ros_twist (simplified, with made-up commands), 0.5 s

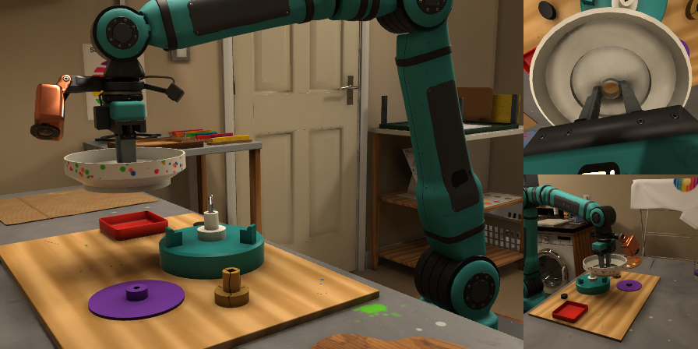R 607 -410 163, 0 -1 -100, 54 84 -1, 35. Camera 1222 253 316, -83 -54 -18, -54 84 -2

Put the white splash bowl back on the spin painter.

twist: {linear: {x: -0.112, y: 0.165, z: -0.032}, angular: {x: 0.00, y: 0.00, z: 0.00}}
gripper: {position: 0.030}
